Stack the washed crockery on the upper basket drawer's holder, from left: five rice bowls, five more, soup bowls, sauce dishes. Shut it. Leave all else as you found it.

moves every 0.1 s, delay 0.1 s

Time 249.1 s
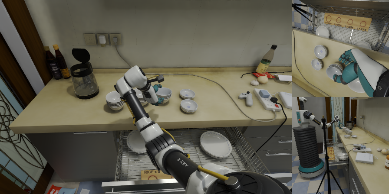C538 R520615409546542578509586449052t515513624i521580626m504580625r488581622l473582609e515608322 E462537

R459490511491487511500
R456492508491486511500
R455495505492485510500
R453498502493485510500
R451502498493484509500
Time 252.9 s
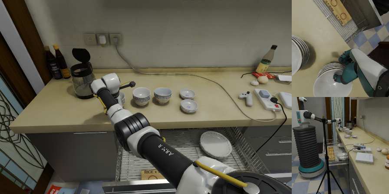C538 R463645411482571568518571432048t516515624i521578626m504578625r488578622l473579609e494592323 E462537

Rt499504500i500494500m500496500r500495500l500494500
Rt499504500i500494500m500496500r500495500l500494500
Rt500504500i500494500m500496500r500494500l500494500
Rt500504500i500494500m500496500r500494500l500495500
Rt500504500i500494500m500496500r500494500l500495500
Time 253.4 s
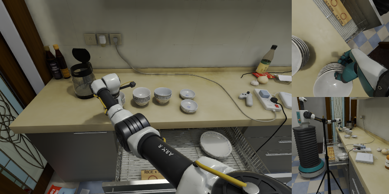C538 R463645411482571568518571432034t515521624i521569626m504571625r488570622l473569609e494592322 E462537

Rt500504500i500494500m500496500r500494500l500496500
Rt500504500i500494500m500496500r500494500l500496500
Rt500505500i500499499m500496500r500494500l500496500
Rt500505500i500500499m500496500r500494500l500496500
Rt500505500m500496500r500494500l500496500
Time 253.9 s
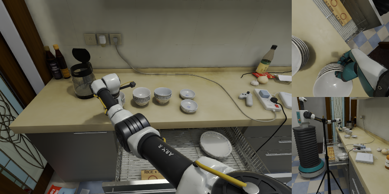C538 R463645411482571568518571432022t515528624i521564625m504565625r488560622l473562609e494592322 E462537

Rt500501500i500499500m500500499r500499499l500500501
Rt501510497i500494499m500498499r500500499l500501500
Rt502523491i499487496m500494497
Rt504535484i499480493m500490496r500495498
Rt504534484i499479492m501489496r501493497
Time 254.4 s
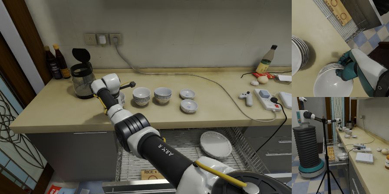C538 R463645411482571568518571432016t515533623i521563625m504565625r488560622l473561609e495592322 E462537

Ri499478491m501488495l500499500
R500497498t505533484i499478491r501494498
R500493498m500488496r500495498
R500487498
R500478498
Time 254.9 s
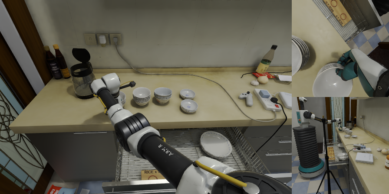C538 R464644410482571568519570431014t516534623i522562625m504563625r488556620l473560609e495592322 E462537

R500473498501500501500m501488495r501497499
R500479498r501498500
R500490498r500499500
Rr500498500
Rt503534484
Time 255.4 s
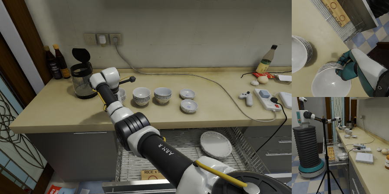C538 R463638410482572567518570431014t516534623i522562625m504563625r488556621l473560609e494591323 E462537

hold
Ri497477490r500499500
Rt502533483
Rr500500499
Rr500501500
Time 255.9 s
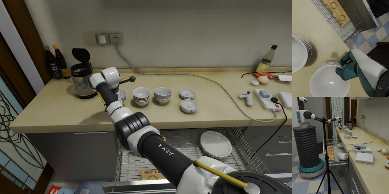C538 R464638410482571568518570431013t517534623i515563625m504562625r488555621l473560609e495591323 E462537

Rt501532484r500501500
Ri505475490r500497499
Rt500532484r500497499
Rr500498499
Ri492481492
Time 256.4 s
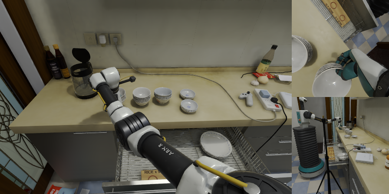C538 R464638410482571568518570431011t514534623i530558624m505563625r487557621l473560609e495591323 E462537

Rt504533484i490484493r501494498
Ri492483492m500488494
Rt506532484i497479491
Rt506532484r501498499
R496490494501502500500m501489495
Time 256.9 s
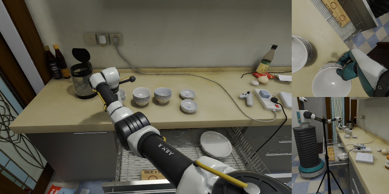C538 R464638410482571568518570431012t513534623i521562625m504562624r488555621l473560609e495591323 E462537

R487478487501508500500t506532484
R480470480502513500500r500498499
R479470477502517501500r500497499
R483477476502519501500
R486481478502520501500t506532484
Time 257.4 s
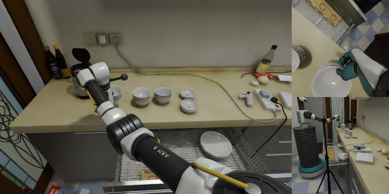C538 R457628403495571570504570429012t514534623i520562625m504562624r488555620l473560609e489590319 E462537

R490485479502520502500m501490496r500499499
R493487480502520502500
R495491480501520502500
R496493481501520502500t506532484r501497499
R496494482501519502500
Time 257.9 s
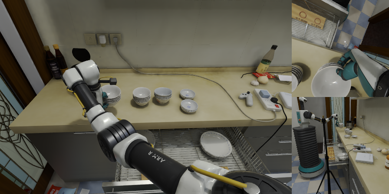C538 R453623393519571568477571433012t514534623i520562625m504562624r488555620l473560609e484592314 E462537

R497496482501519502500
R499498483501520501500i500478490
R500500483501520501500r500499500
R501500485501519502500m500490496
R502501485501519502500r500498499
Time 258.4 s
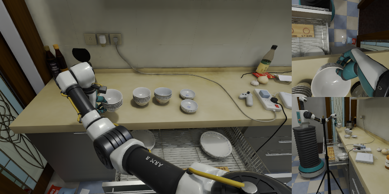C538 R453623384540572557450569448012t515534623i525560625m505562624r488555621l473560609e482595310 E462537

R502503485501520502500t506533484
R502504486500520501500
R503506487500519501500r500497499
R504506487500519501500i494478490
R504507488500519502500
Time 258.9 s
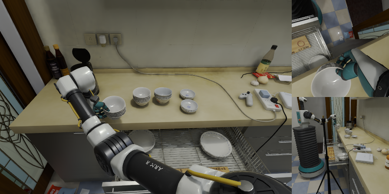C538 R456627378555574539432566468012t516534623i524561625m504562624r488554620l473560609e483599307 E462537

R504508488500520502500r500499499
R505509489500520501500t504532484i502478491m501492497r500503501
R505510489500520500500t500531484
R505510490500519500500t497529485i504476490r500500501
R506511490499519501500t495528486i503474489r500498500
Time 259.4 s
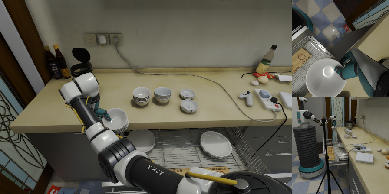C538 R458633372562576519424564491009t522537623i517564625m504560624r488555620l473560609e485603306 E462537

R507511490499520501500t494528486r500499500
R507512491499520500500r500503501
R507513492499519500500t498530485i491477490
R508514492499519500500t504530485i489481491m500490496r500496498
R508514492499520500500r501493497
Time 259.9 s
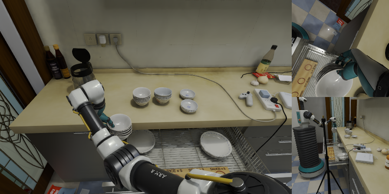C538 R462642367562578493424562520010t512536623i524561625m504563625r487557621l473560609e489610304 E462537

R508514492499520500500t507529486i496478490
R509514493499519500500r501498499
R510515493499520500500r500503501
R511516494499520500500t502529486m501492497
R511516494499519500500r500501501
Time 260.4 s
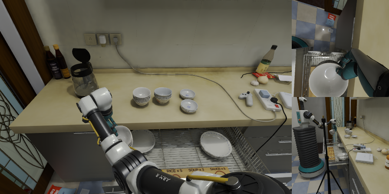C538 R467652363554579470435561545010t516536623i515562625m503561624r488554620l473560609e495616302 E462537

R512516495499519500500r500499500
R512516495498520500500t501529486i504476490
R513517495498520500500r500501500
R514517496499519499500t501528486i505475490
R515518496499519499500t500528486
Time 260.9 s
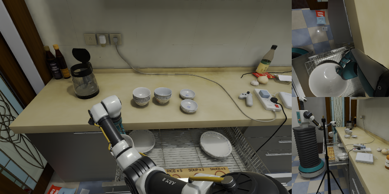C538 R473661361541579454452562563010t516536623i515562625m503561624r488554620l473560609e502621301 E462537

R516517496498520499500i505475489r500498500
R516517496498520500500t500528486
R518517496499519500500r500499500
R519518496499519499500r499503501
R520518496498520499500r499504501
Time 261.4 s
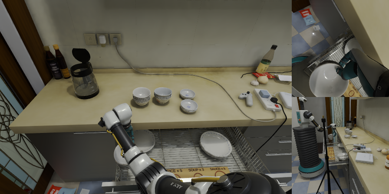C538 R481672359522578441477563574010t515536623i515562625m503561624r488553620l473560609e511626299 E462537

R521518497498520499500t500528487r500502501
R523517497499520499500r500499500
R523517497499519500500t499528486i504474488r500498499
R525517496499520500500r500500499
R526516497498520500500i502475489r500501500
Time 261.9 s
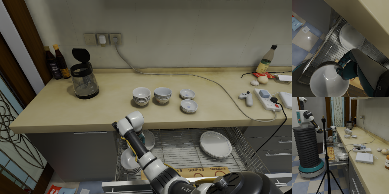C538 R491683357500577436505564577010t514536623i521562625m504561625r488555621l473560609e523631296 E462537

R527516497498520499500i497480491m500490495r501498499
R528515497498519500500t505528487i495484493r501494498
R529514496499519500500t507527487r501493497
R531513496499520500500i496482492
R532512496498520500500i498480491
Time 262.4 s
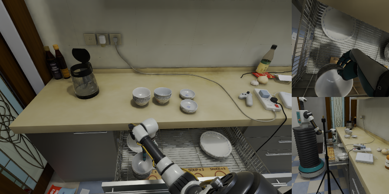C538 R506694356475576440534565568009t511536623i521560625m503562624r488556621l473560609e542634293 E462537

R533511497498519501500t506528487i499479491r501496498
R534511496498519502500t506528487m501491496
R531510496498517504500t506528487
R523509496499513506500i496481491m501491496
R513507497499508506500t506528486
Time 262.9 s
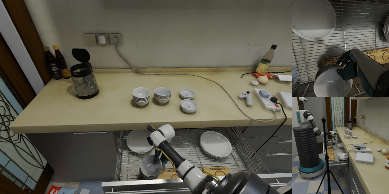C538 R520700355456573448550568554009t512536623i524559624m503561624r488556620l473560609e556632291 E462537

R506503497t507528487i496480491
R502500499
R500498499500500501500r500497499
Rt507528487
hold
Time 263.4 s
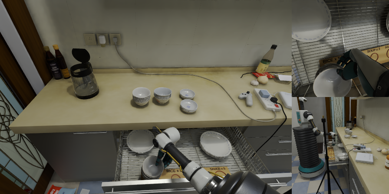C538 R522703354450571451550570551009t513536623i523560624m503561624r488556620l473560609e561631290 E462537

Rr500497499
Rt507528486
Rt508528486r500497499
hold
Ri497479490
Rr501497499
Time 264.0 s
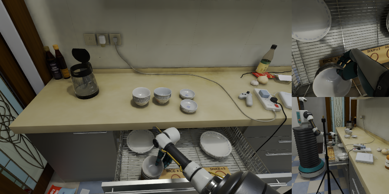C538 R522703354450572451550570551009t514536623i523560625m503561624r488555620l473560609e561631290 E462537

Rt507528487i497478490
Rt507528487
hold
Rm501493497r500501501
Rt501527487i504476490r499502501
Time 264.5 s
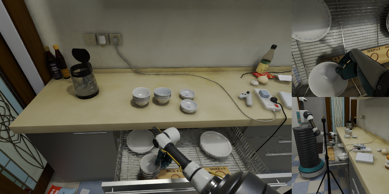C538 R522703354450572451550570551008t519537623i516562625m503559623r488552619l473560609e561631290 E462537

Rt499526488
Rt497525488i504474489m501495498r500502501
Rt497525488
Rt497525488
R501504497497500504500t496525488i503474488
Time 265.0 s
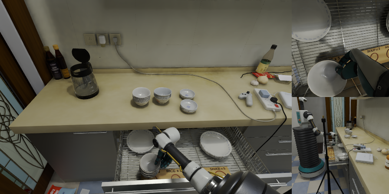C538 R522703354450571451550570551007t520538623i517563625m504559623r488555621l473560609e561631290 E462537

R502515494493500507500
R503520493491501509500t495525488
R502518493491501509500
R501513495493500508500t495525488
R501509496495500506500
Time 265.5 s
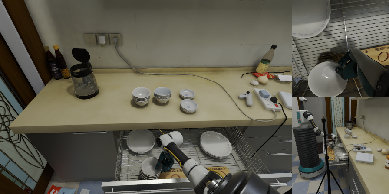C538 R523711351442559443541581542008t518538623i517563625m504559623r488555621l473560609e558630293 E462537

R501506497t495525488i502474488
R501504497
R500503499i501476489
R502500502t501526487i497480491m500491496r500497498
R503499502t505526488i498482492m500491497r500493497
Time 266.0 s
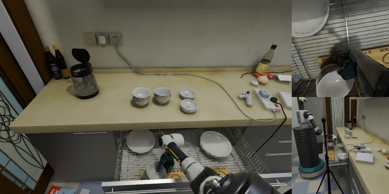C538 R523715351440555442538584539008t510537623i519558624m504561624r488558622l473560609e555630297 E462537

R505498502500500499500t506527488i501480491m500492497
R503496501503500496500t506530487i498479491m501489497l500496500
R499494498506500494500t505530486
R495494494508499493500t505531486r501495498
R494495493507500493500t506531485
